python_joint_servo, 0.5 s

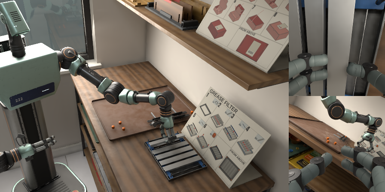R joints -12 13 122 99 -80 -13, 357 -44 114, 6 100 -1, 84 -4 53, 13, tips 0 -16 146, 12 14 146, -12 14 146. L joints 52 23 55 22 -98 -32, 670 426 36, 20 -7 -98, -92 32 -22, 23, tips 0 21 129, 12 -19 130, -12 -19 130. Torso joints 663. Base. Camera 1337 -401 974, -60 59 -53, 69 73 2
right.servo_j([-0.210, 0.228, 2.132, 1.732, -1.397, -0.221])
right.gripper.move(0.013)
right.move_thumb(0.000, -0.016, 0.146)
right.move_index(0.012, 0.014, 0.146)
right.move_middle(-0.012, 0.014, 0.146)
left.servo_j([0.910, 0.399, 0.953, 0.376, -1.706, -0.550])
left.gripper.move(0.023)
left.move_thumb(0.000, 0.021, 0.129)
left.move_index(0.012, -0.019, 0.130)
left.move_middle(-0.012, -0.019, 0.130)
torso.move(0.663)
base.move(0.000, 0.000, 0.000)

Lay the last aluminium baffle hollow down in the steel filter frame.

right.move_thumb(0.000, -0.015, 0.146)
right.move_index(0.012, 0.014, 0.145)
right.move_middle(-0.012, 0.013, 0.146)
left.servo_j([0.909, 0.389, 0.916, 0.359, -1.678, -0.560])
left.gripper.move(0.009)
left.move_thumb(0.000, 0.015, 0.126)
left.move_index(0.012, -0.014, 0.128)
left.move_middle(-0.012, -0.014, 0.128)
